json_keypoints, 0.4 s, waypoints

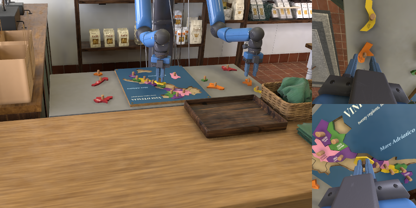R 473 -236 45, -1 0 -100, -49 -87 1, 12. L 528 279 42, 0 0 -100, -21 -98 0, 38. Base. Camera 2025 -867 719, -84 33 -44, 35 94 4
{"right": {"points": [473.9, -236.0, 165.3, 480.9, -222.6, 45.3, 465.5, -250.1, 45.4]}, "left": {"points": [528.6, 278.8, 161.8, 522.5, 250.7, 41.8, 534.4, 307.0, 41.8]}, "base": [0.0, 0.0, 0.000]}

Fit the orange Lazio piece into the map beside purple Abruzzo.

{"right": {"points": [474.5, -239.3, 140.1, 479.0, -230.7, 20.1, 469.1, -248.5, 20.1]}, "left": {"points": [527.1, 277.1, 132.6, 522.0, 253.4, 12.6, 532.0, 300.9, 12.6]}}
